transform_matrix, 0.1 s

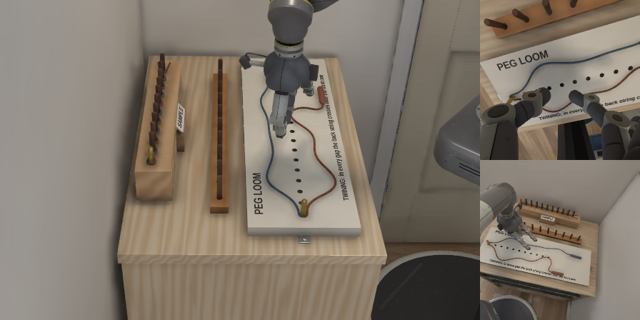R 419 379 960, -1 0 -100, 40 -92 0, 27, tips 0 -26 176, 30 125 157, 0 24 178, -30 123 159. Base. Camera -327 1425 1862, 50 -60 -62, -76 -65 2
matrix: 0.916 0.402 -0.008 0.419 0.402 -0.916 -0.004 0.379 -0.009 0.001 -1.000 0.960; gripper: 0.027; thumb: 0.000 -0.026 0.176; index: 0.030 0.125 0.157; middle: 0.000 0.024 0.178; ring: -0.030 0.123 0.159
base: 0.000 0.000 0.000

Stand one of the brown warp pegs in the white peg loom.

matrix: 0.979 0.202 0.000 0.430 0.202 -0.979 -0.005 0.424 -0.001 0.005 -1.000 0.957; middle: 0.000 0.023 0.178; ring: -0.030 0.126 0.155
